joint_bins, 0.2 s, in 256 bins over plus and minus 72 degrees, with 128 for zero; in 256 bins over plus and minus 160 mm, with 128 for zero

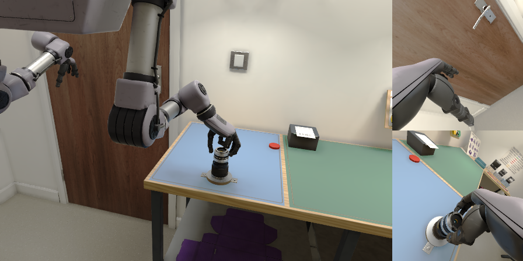R joints -26 -1 113 -38 -83 86, 251 -371 113, -1 0 -100, 11 -99 0, 53, tips 14 11 125, 23 79 126, 5 79 126, -12 42 57, -28 39 52. L joints -13 8 128 -11 -68 2, 419 354 252, 17 30 -94, -98 -2 -18, 96, tips 15 12 123, 26 -105 124, 5 -106 125, -16 -106 122, -40 -102 103. Torso joints 699. Base. Camera -574 -470 544, 89 21 -40, 25 -97 5

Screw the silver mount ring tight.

116 137 135 141 154 98 150 128 130 128 128 127 128 128 128 128 128 128 130 128 128 130 128 128 128 128 128 128 255 128 128 128 128 128 128 128 128 128 128 128 128 128 128 128 128 128 128 128
